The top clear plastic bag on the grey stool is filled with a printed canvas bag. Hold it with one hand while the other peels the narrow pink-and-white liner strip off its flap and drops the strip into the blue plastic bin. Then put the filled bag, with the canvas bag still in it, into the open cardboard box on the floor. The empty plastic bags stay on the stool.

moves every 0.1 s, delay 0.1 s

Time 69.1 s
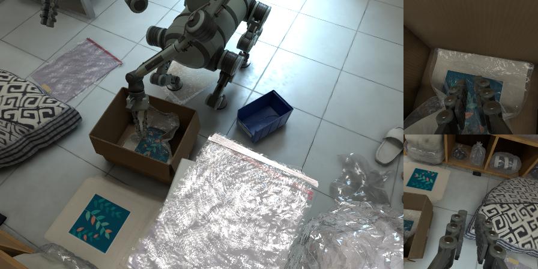C559 R359659469467571438411499545015e426682534 L431757413501585448400500498012e497651451

L500500500500500500539
hold
hold
hold
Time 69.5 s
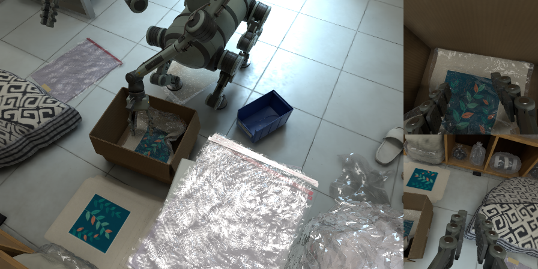C559 R359659469467571438411499545015e426682534 L431757413501585448400500498064e497651451

hold
hold
hold
hold
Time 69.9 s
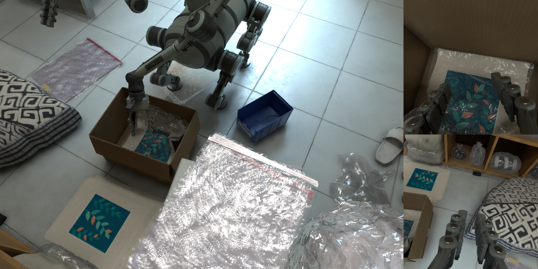C559 R359659469467571438411499545015e426682534 L431757413501585448400500498064e497651451

L500499500
L500494500
L500486499
L500474499
